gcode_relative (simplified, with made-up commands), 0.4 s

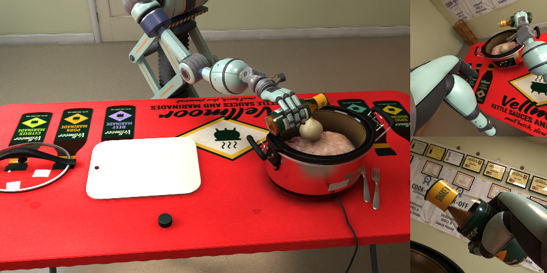R 846 -371 290, 75 -24 -61, 48 -42 77, 30, tips 16 22 122, 20 71 124, 4 63 125, -13 70 121. L 382 -48 515, 0 0 -100, -100 0 0, 96, tips 15 12 123, 21 -106 124, 4 -106 125, -13 -107 122. Camera 1198 -1227 956, -48 61 -63, 77 64 2

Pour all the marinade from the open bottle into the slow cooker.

T1 G91 G1 X-0.5 Y-1.5 Z-5.0 A-5.6 B2.3 C0.1 S15.4
